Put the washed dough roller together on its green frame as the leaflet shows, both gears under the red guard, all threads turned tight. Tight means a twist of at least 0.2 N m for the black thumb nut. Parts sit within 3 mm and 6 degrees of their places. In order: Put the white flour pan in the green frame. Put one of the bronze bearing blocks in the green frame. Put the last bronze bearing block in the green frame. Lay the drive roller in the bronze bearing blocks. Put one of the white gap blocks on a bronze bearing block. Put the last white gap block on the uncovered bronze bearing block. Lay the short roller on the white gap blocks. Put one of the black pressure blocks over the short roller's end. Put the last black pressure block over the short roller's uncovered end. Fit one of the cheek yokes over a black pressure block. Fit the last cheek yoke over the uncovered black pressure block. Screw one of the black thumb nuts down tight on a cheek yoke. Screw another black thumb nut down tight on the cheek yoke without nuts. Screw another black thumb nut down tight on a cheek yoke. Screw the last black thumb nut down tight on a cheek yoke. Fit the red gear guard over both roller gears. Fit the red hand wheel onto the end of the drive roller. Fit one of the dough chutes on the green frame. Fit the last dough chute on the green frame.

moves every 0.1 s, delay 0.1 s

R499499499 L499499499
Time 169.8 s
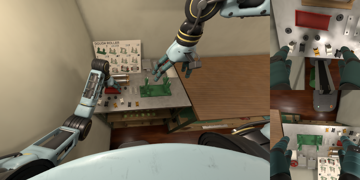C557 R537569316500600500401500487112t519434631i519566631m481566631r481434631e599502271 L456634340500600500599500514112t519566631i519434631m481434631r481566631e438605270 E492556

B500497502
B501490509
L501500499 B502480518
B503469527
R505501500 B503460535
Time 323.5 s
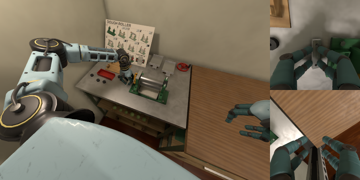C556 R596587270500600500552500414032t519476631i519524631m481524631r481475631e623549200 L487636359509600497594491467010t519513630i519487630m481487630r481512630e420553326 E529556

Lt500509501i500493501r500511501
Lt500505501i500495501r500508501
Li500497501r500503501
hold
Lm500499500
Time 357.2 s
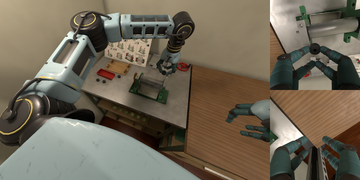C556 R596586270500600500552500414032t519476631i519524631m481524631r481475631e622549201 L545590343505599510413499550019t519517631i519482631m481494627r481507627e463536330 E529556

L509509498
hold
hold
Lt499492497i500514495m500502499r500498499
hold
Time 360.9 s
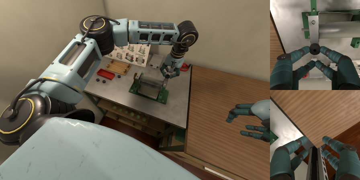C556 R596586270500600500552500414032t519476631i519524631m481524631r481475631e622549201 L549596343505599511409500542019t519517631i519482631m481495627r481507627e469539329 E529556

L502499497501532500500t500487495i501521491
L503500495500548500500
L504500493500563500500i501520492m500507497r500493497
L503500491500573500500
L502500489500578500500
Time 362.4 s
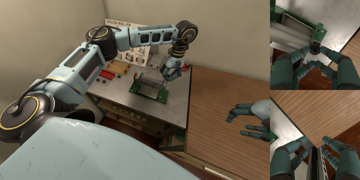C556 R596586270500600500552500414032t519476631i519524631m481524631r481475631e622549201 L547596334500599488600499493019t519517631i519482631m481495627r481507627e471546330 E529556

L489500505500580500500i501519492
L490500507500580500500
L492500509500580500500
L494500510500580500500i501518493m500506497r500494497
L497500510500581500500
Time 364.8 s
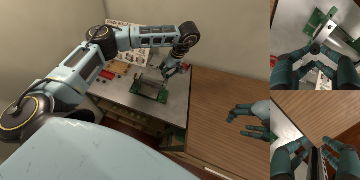C556 R596586270500600500552500414032t519476631i519524631m481524631r481475631e622549201 L546596343497599512402500479019t519517631i519482631m481495628r481507627e471545329 E529556

L498500499500495500500t500505500i500496500m500495500r500504500
L497499500500489500500t500506500i500495500m500489502r500510502
L496497499500481500500t500503500m500487503r500511503
L494496498500464500500i500499500m500489503r500510503
L492496495500446500500i500501500m500492502r500507502e506496498
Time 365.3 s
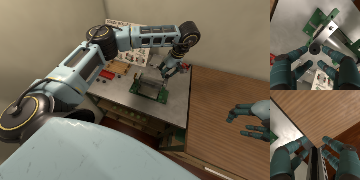C556 R596586270500600500552500414032t519476631i519524631m481524631r481475631e622549201 L545596343496599511405499469031t519523631i519476631m481485629r481516629e471545329 E529556

L492497493500432500500e506495497
L492498491500425500500e504498498
L493499490500422500500
L495499489500421500500r500501500
L497500489500421500500
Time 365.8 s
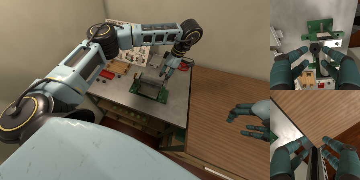C556 R596586270500600500552500414032t519476631i519524631m481524631r481475631e622549201 L543595340489599504462499407030t519523631i519477631m481478631r481522631e473544329 E529556

L500500488500421500500
L503499489500420500500
L505499490500420500500
L506499492500420500500
L507500494500421500500
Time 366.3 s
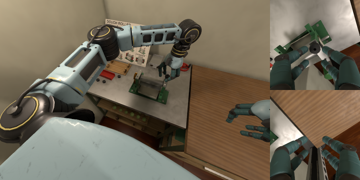C556 R596586270500600500552500414032t519476631i519524631m481524631r481475631e622549201 L544595336491599492565499424030t519523631i519477631m481477631r481523631e472545329 E529556

L509500496499421500500
L510500498499421500500
L510499501499421500500
L509499503500421500500e495494501
L507499505500420500500
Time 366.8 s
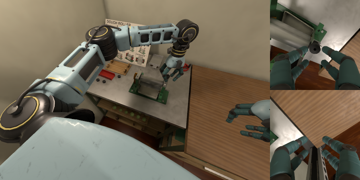C556 R596586270500600500552500414032t519476631i519524631m481524631r481475631e622549201 L548595334502599488599500511030t519523631i519477631m481477631r481523631e470545330 E529556

L506499507500420500500
L505499509500420499500
L503500510500421499500
L500499510500421499500
L498500511500421500500
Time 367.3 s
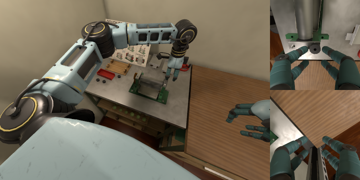C556 R596586270500600500552500414032t519476631i519524631m481524631r481475631e622549201 L551595337511599496536500593030t519523631i519477631m481477631r481523631e468543330 E529556

L495500510500421500500
L493501509500421500500
L491502507500420499500
L490502506500422499500
L492502504500440500500
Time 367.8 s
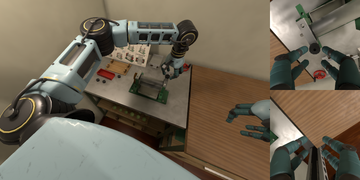C556 R596586270500600500552500414032t519476631i519524631m481524631r481475631e622549201 L550595342509599508435499576030t519523631i519477631m481477631r481523631e469540329 E529556

L494500502500464500500
hold
hold
hold
hold
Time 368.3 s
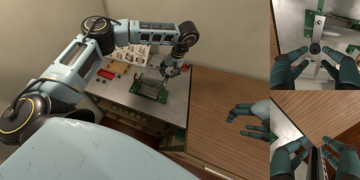C556 R596586270500600500552500414032t519476631i519524631m481524631r481475631e622549201 L548596343502599512402499522030t519523631i519477631m481477631r481523631e470539329 E529556

Lt500497500i500504500m500503500r500497500
L499500499500502499500t500495500i500505500m500505500r500495500
L500500499500505499500i500505500
L500500499500509499500t500495500i500505500m500505500r500495500
L501499498500516500500t500495498i500509497m500509497r500492497
L502499498500525500500t500482492i500528486m500526487r500474487
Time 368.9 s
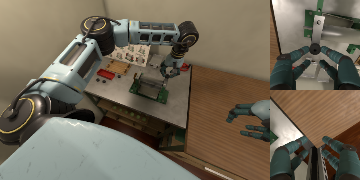C556 R596586270500600500552500414032t519476631i519524631m481524631r481475631e622549201 L548596343503599512403500526022t519519631i519481631m481482631r481518631e470539329 E529556

L504499496500543500500t500473485i500541473m500538475r500462475e498502501
L505499494500559500500i500539474m500530479r500470479e497502501
L505499491500572499500t500475487i500538476m500524484r500476484
L505499490500577499500t500477489i500537478m500522486r500478486
L503498488500580499500i500536479r500478487
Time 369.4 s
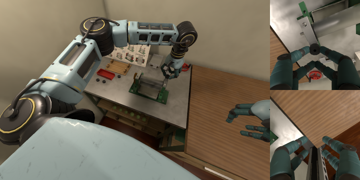C557 R596586270500600500552500414032t519476631i519524631m481524631r481475631e622549200 L550596341509599508434500575017t519516630i519483630m481495626r481505626e468540329 E529556

L500499487500580500500t499478490i500535480m500521487r500479487
L498499487500580500500m500520487r500480487
L495499488500580500500t499479490i500533481m500519488r500481488
L493499489500580499500t500480491i500532483m500518489r500482489
L491499490500580499500i500531484m500517490r500483490
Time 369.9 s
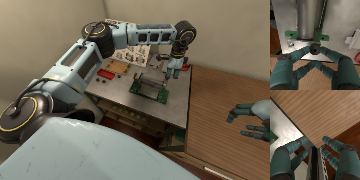C557 R596586270500600500552500414032t519476631i519524631m481524631r481475631e622549200 L551596337511599495537501593017t518517630i519483630m481495626r481505626e468543330 E529556

L489499492500580499500t500481492
L488499494500581500500t500481492i500530485m500516491r500484491
L487499497500581500500
L487499499500581500500i500529485r500485491
L487499502500580500500t500482493i500529486m500515492r500485492
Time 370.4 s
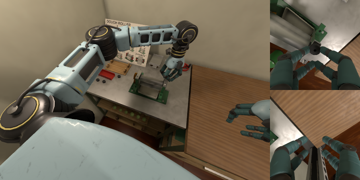C557 R596586270500600500552500414032t519476631i519524631m481524631r481475631e622549200 L547596334501599487600500509018t519517630i519483631m481495627r481505627e471545329 E529556

L488499504500580500500i500528486r500486492
L490499507500580500500
L491499508500580500500t500483493m500514492
L493499510500580500500i500527487m500513492r500487493
L496499510500580500500t500484493i500526487m500512493
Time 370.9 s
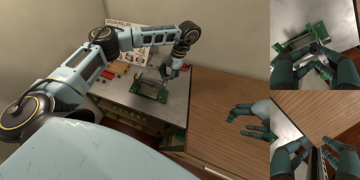C556 R596586270500600500552500414032t519476631i519524631m481524631r481475631e622549201 L543596336489599493553500415018t519517630i519483631m481495627r481506627e473546329 E529556

L499499511500580500500t500484494i500526488r500488494
L501499510500581500500
L503499510500581500500
L505499508500580500500
L506499506500574500500
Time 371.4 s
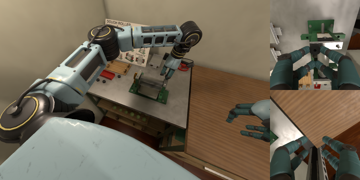C556 R596586270500600500552500414032t519476631i519524631m481524631r481475631e622549201 L543596341489599506449500414018t519517630i519483631m481495627r481506627e473545329 E529556

L506499504500565500500t500485494i500525488m500511494r500489494
L504499502500545500500
Li500524489
L500499500
hold
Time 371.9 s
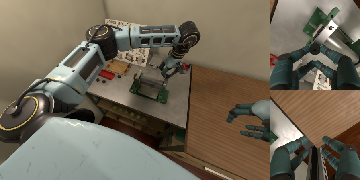C556 R596586270500600500552500414032t519476631i519524631m481524631r481475631e622549200 L546596343497599512403500476018t519517630i519483631m481495627r481506627e471545329 E529556

L499499499500501500500
hold
Lt499489496i500519492m500508496r500492496
L498499499500499500500t500496499i500507498m500503499r500497499
L498499499500498499500t500501500i500499500m500499500r500501500
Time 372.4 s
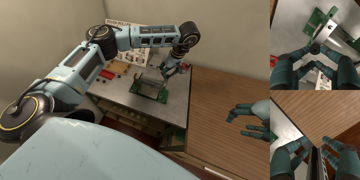C556 R596586270500600500552500414032t519476631i519524631m481524631r481475631e622549201 L546596343497599512402500479018t519517630i519483631m481495627r481506627e471545329 E529556

L498499499500496499500t500503500i500497500m500497500r500503500
L498499499500494500500t500505500i500495500m500495500r500505500
L497498499500487500500
L496498499500478500500t500502500i500498500m500493501r500507501e503494498
L493497497500460500500m500491502r500509502e503494498
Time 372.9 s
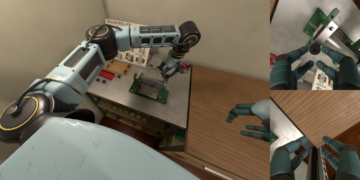C556 R596586270500600500552500414032t519476631i519524631m481524631r481475631e622549201 L546596343496599512404500473028t519522631i519478631m481490627r481510627e471545329 E529556

L491497495500443500500m500490503r500509503e506496498
L491497492500430500500m500492503r500508503
L492498491500424500500m500494502
L494499490500422500500t500501501
L496499489500421500500
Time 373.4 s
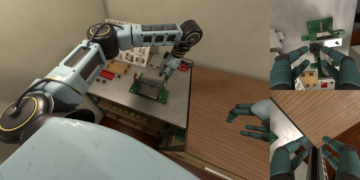C556 R596586270500600500552500414032t519476631i519524631m481524631r481475631e622549201 L543595341489599505457500410029t519522631i519477631m481479631r481521631e473543329 E529556

L498500488500421500500r500501500
L500500488500421500500r500501500
L503500489500421500500
L505499491500420500500
L507499493500420500500
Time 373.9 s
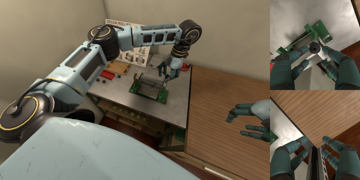C556 R596586270500600500552500414032t519476631i519524631m481524631r481475631e622549201 L543595336489599494551500414030t519524632i519477631m481477631r481523631e473545329 E529556

L508499495500420500500
L509499496500421500500
L509499498500421500500
L509500501500421500500
L509500504500420499500
